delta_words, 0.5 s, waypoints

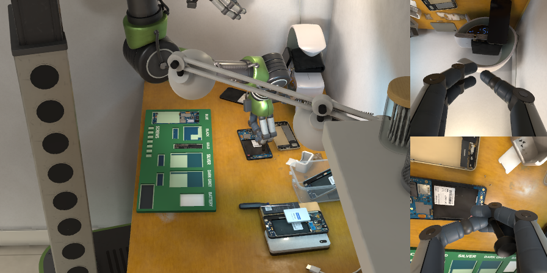R 156 1009 1376, 7 98 -17, 42 -18 -89, 0, tips 0 4 125, 12 -1 128, -12 4 128. L 98 752 1655, 77 64 -8, 8 4 100, 4, tips 0 11 146, 12 -10 147, -12 -10 147. Base. Camera 1054, 0 58 81, 100 0 0

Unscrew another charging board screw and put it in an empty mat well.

R left 9 down 1 near 17 ccw 77 tipleft 1t500514487i500486490m500489493 L right 0 open 1t500501500i500500500m500500500 B500500500
